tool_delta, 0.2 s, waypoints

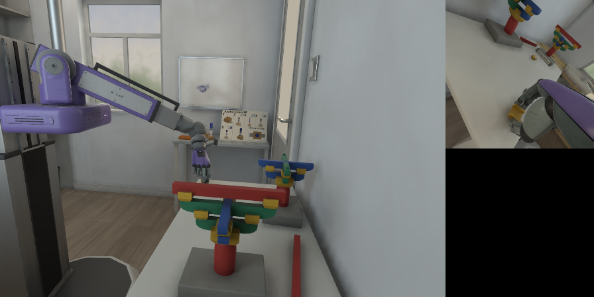R -66 377 990, 0 100 0, 27 0 -96, 23, tips 15 29 121, 23 67 122, 6 67 122, -8 28 64, -17 31 56. Base. Camera 1149, 1 23 97, 100 -4 0

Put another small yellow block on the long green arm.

R500500473500500500485t502515495i499492499m499492497r500500498l500500501 B499499500
